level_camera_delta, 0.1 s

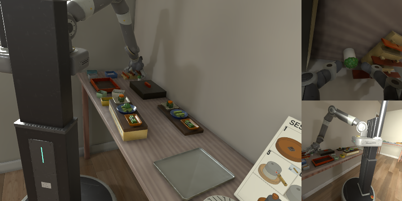R -41 525 1653, 20 82 54, -79 -19 59, 42, tips 0 -34 176, 30 124 157, 0 32 178, -30 124 157. Base. Camera 580, 4 40 91, 100 -9 0

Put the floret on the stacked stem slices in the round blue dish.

R503502501489504507501t500500500i500500500m500499500r500501499 B500500500
